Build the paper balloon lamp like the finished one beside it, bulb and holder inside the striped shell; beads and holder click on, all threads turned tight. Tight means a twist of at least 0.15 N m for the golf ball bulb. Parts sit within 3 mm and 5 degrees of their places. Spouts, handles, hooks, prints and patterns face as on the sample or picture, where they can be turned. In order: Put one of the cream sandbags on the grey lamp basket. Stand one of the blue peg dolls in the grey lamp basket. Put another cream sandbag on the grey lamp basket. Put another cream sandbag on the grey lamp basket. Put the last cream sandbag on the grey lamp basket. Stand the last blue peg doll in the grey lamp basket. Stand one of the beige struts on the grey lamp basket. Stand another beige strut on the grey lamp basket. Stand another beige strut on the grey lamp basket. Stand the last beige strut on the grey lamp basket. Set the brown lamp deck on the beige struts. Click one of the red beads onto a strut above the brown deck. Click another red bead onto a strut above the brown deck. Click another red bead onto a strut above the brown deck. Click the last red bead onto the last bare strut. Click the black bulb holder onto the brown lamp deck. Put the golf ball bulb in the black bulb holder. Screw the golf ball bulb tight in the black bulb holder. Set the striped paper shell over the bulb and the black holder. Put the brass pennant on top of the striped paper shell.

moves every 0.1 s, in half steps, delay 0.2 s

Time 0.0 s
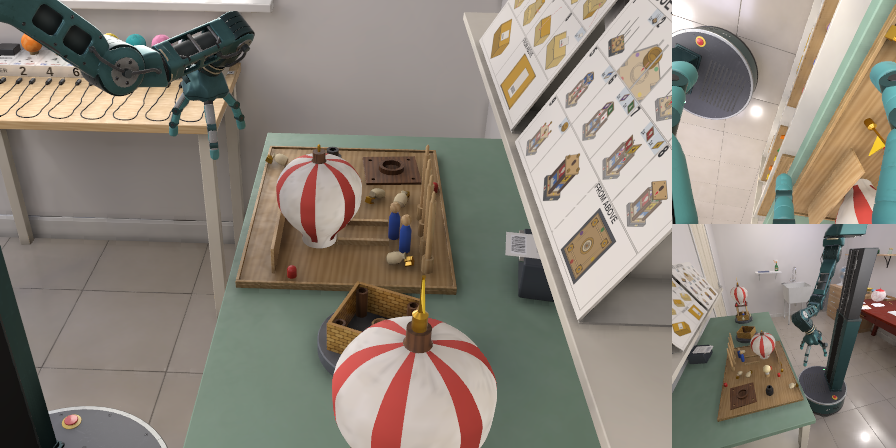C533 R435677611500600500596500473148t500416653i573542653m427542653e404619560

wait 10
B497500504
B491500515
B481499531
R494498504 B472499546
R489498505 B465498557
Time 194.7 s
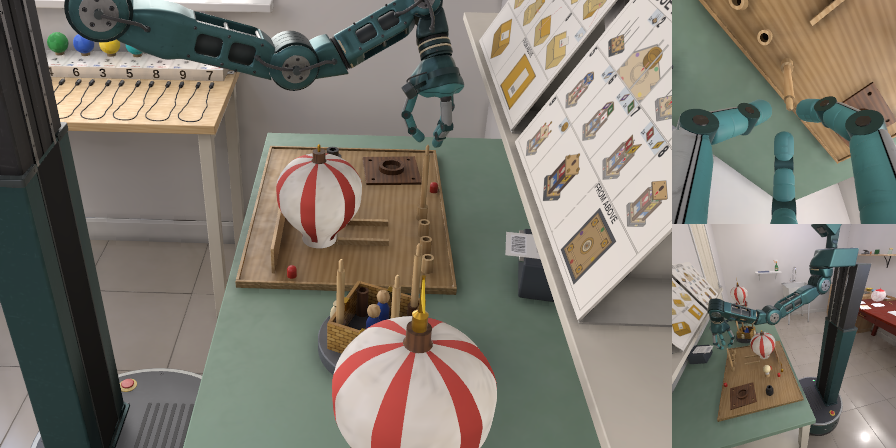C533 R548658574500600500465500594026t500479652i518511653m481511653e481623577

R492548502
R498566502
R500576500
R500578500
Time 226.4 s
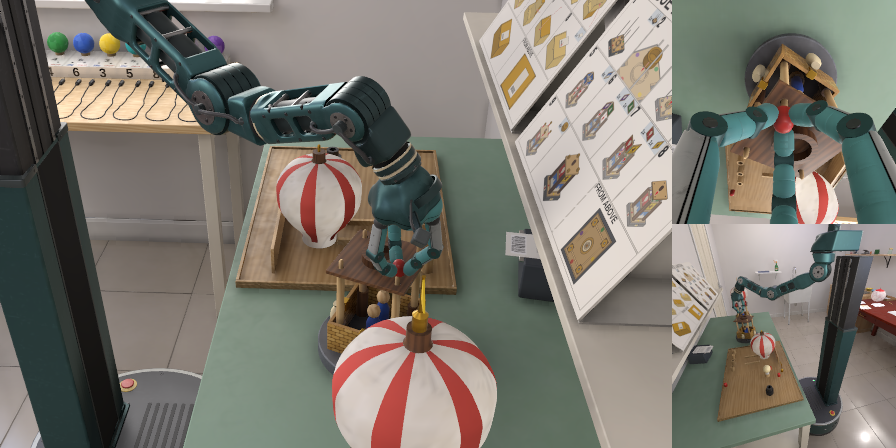C533 R524654463499600510407496537012t500486652i512507652m487507652e460611508

R500510500i488491493m511492494
R498510500i488491493m511492494
R500510500i488491493m511492494
R500510500i488491493m511491493
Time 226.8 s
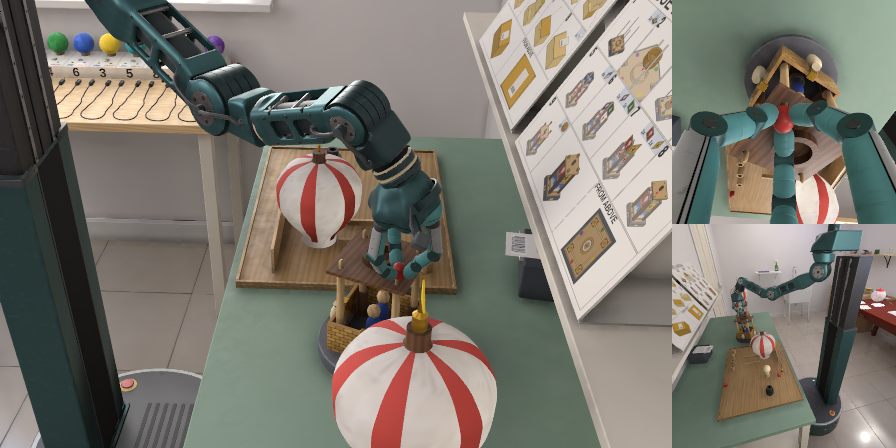C533 R524656463499600510407496537012t500486652i512507652m487507652e460612508

R500510500i488491493m511491493
R500510500i488491493m511491493
R500508500500502502500i488491493m511491494
Ri488491493m511491494
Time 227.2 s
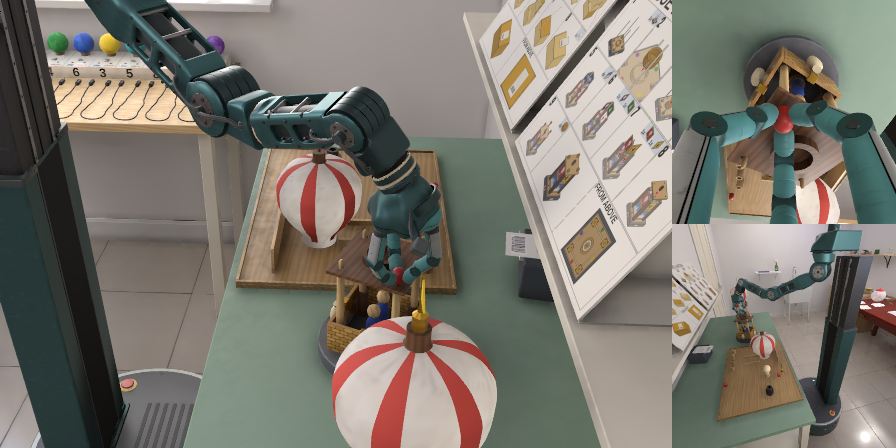C533 R524658463499600510407496537012t500486652i512507652m487507652e460613508

R500500500500500500500i488491493m511491494
Ri488491493m511491493
Ri488491493m511491493
R500502500t500521488i476484481m524484482
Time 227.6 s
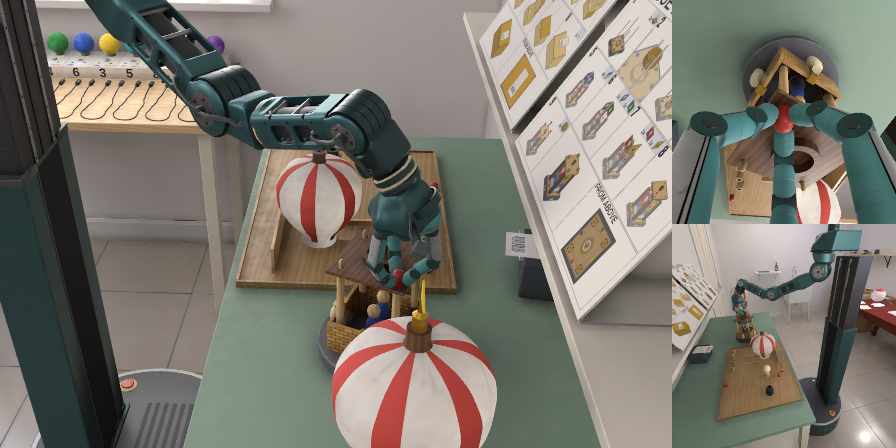C533 R524658463499600510408495538012t500486652i512507652m487507652e460612508

R500506500t500533477i463477464m537477465
R500510500t500537472i459475456m541475457
R500514500t500537471i460475457m540475458
R500518500i460476457m539476458
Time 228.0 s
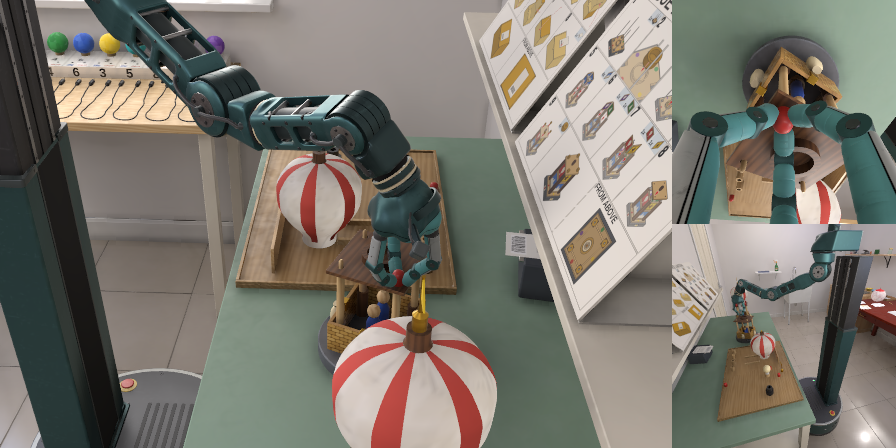C533 R524659463499600509408495538009t500486652i511506651m489507651e460613508

R500522500i461476458m539476459
R500522500i461475458m539476459
Rt500536472i461475458m539476459
Ri461475458m539475459
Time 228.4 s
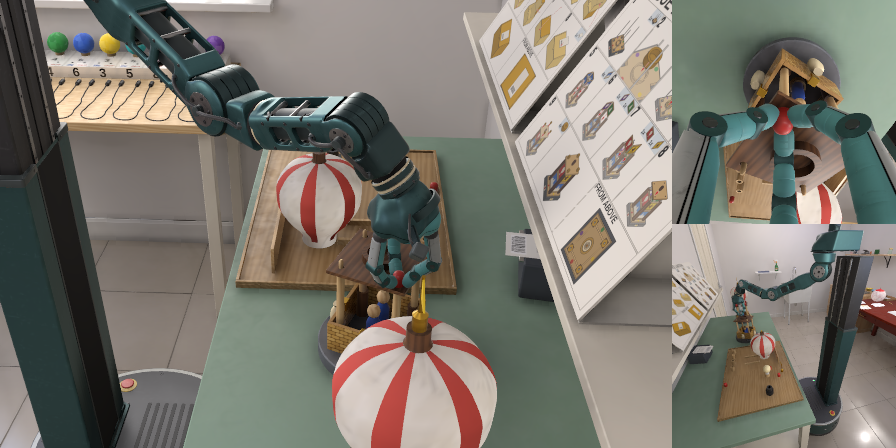C533 R524659463500600509408496538009t500486651i511506650m489506651e460612508

Ri461475458m539475459
Ri461475458m539475459
R500512502i461475458m539475459
R500500502t500535474i462476461m538476462
R500494500t500519490i479486485m521486485
R500494500t500500499i499500500m501500500
Rt500499500i501500500m499500500
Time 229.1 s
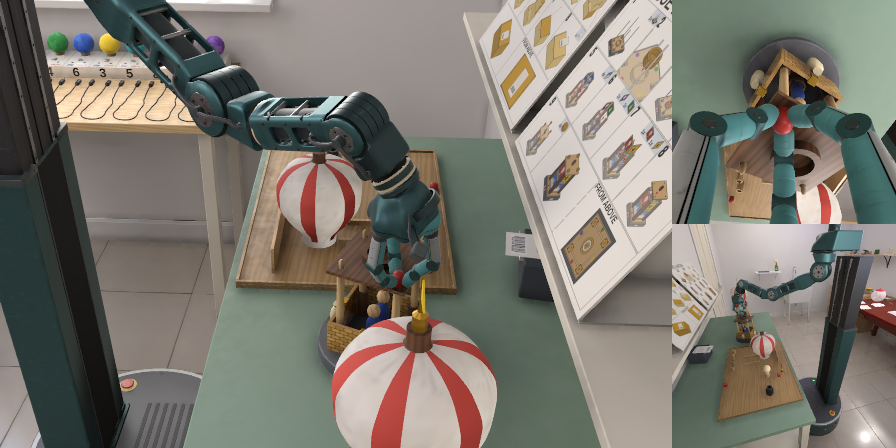C533 R524659463499600509408495538009t500486651i511506651m489507651e460613508

Rt500499499
Rt500499499i501500499m499500499
Rt500498499i502501499m499501499
Rm498501499
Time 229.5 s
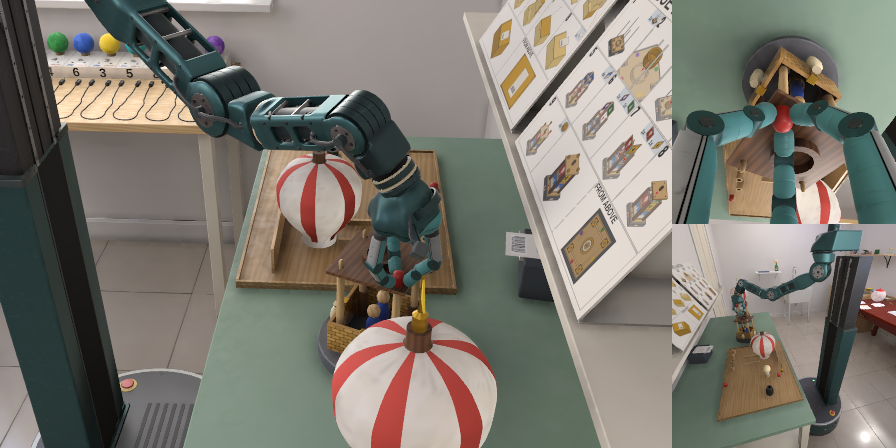C533 R523659463499600510408495538015t500483652i513507652m486508652e460613508

hold
hold
Rt500499501i502501501m499501501
Ri503502501m498501501
Rt500498501
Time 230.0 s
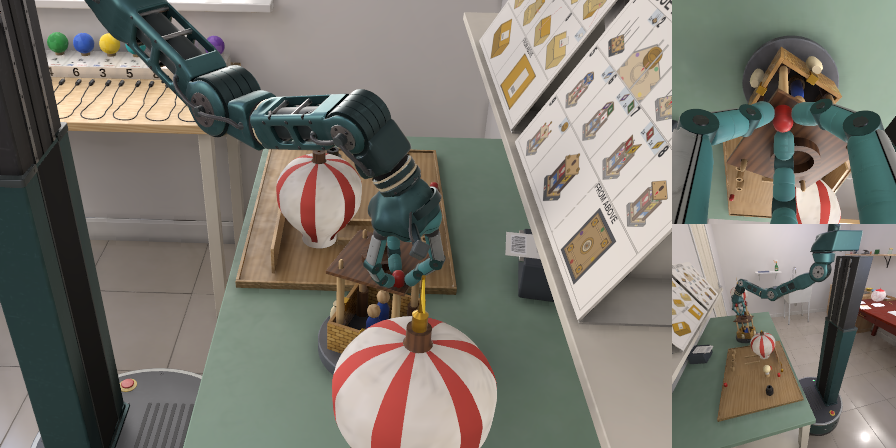C533 R524658463499600510408495538022t500480652i516509651m483510652e460612508

Ri502501501m498501501
R500488500
R500470498i501501501
R504456516500498500500
R510452544500494498500t500499500i501501500m499501500
R515470576500490498500t500498500i502501500m498501500
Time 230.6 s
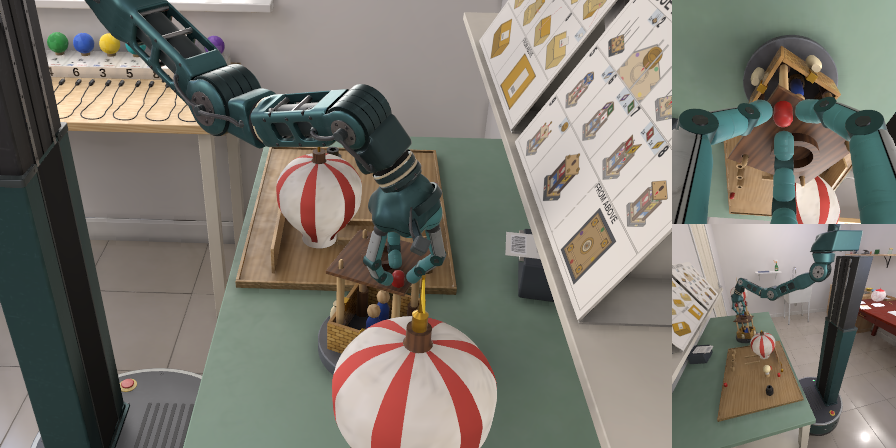C533 R524654463499600510408495538025t500479652i518510652m482510652e461611508

R519494598500488496500
R521514608500486496500
R523520608500484496500
R523522606500482496500
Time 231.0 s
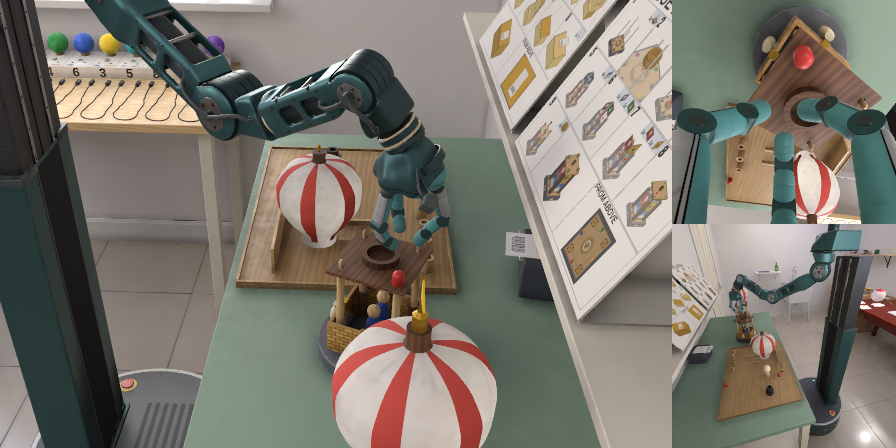C533 R527650480501600509405498531028t500478652i520511653m481511652e462621518

R521522606502480494500
R521522606502478494500
R521522606500478494500
R521522608498478492500
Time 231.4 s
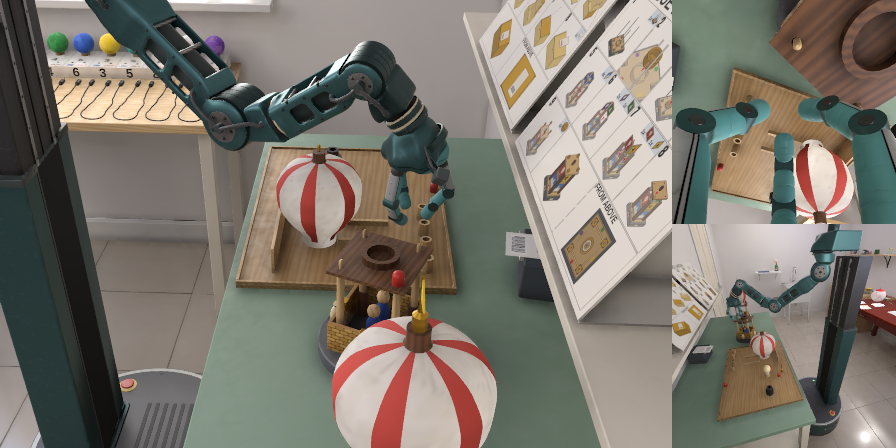C533 R532654501503600509402501519029t500477652i520512653m480511652e462628527

R521522608498476492500
R521522606500476492500
R521522606500476494500
R521522606498478492500
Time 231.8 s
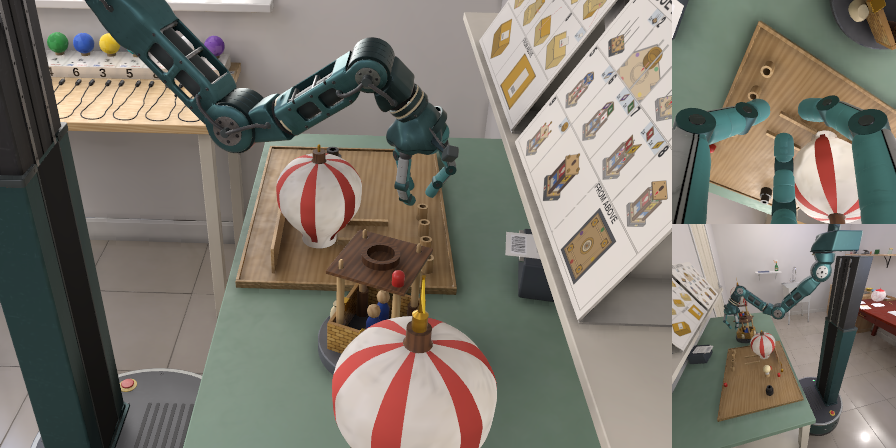C533 R536658524507599508400507502029t500477652i520512653m480511652e461635539

R521522606498478492500
R521522606498478492500
R521522606498478494500
R521522606498480494500
